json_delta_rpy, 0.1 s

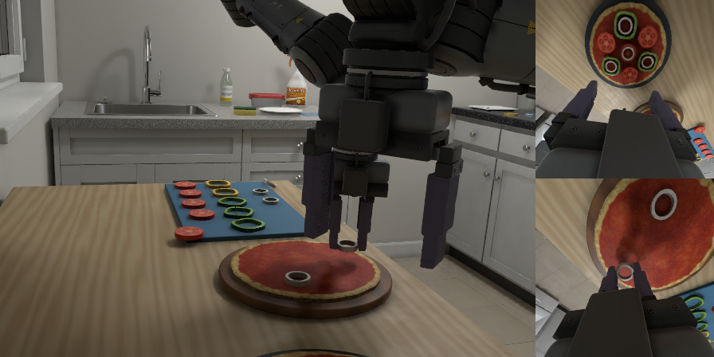R 210 -17 916, 0 0 -100, 94 -35 0, 30. L 333 279 1034, 0 0 -100, 64 -77 0, 94. Base. Camera 543 667 1180, -28 -93 -23, -96 28 4

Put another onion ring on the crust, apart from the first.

{"right": {"position": {"x": 0.3, "y": 0.5, "z": -3.3}, "grip": 0.31}}
